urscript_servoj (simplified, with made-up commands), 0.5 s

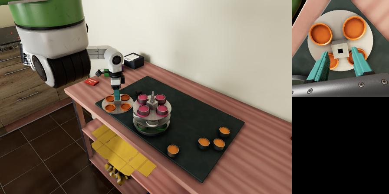R joints -91 76 105 103 -72 -79 21, 663 244 75, 0 0 -100, 60 80 0, 50. Torso joints 522. Base. Camera 165 -450 684, 58 55 -59, 70 -71 2
servoj([-1.5847, 1.3188, 1.8265, 1.7962, -1.2584, -1.3869, 0.3709])
rq_move(121)
set_torso([0.522])
set_base([0.000, 0.000, 0.0000])

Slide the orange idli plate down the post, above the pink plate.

servoj([-1.5793, 1.2738, 1.8590, 1.7486, -1.2218, -1.3535, 0.4011])
